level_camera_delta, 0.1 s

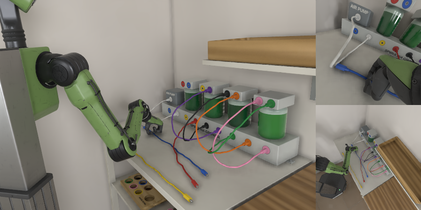R -54 511 1189, -10 98 19, 88 0 48, 0, tips 18 36 107, 19 51 109, 7 43 71, -10 40 63. Base. Camera 508, -2 28 96, 100 6 0

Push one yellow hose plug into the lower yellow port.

R498500498t501514492i503486490m500500498r500500498 B500500500
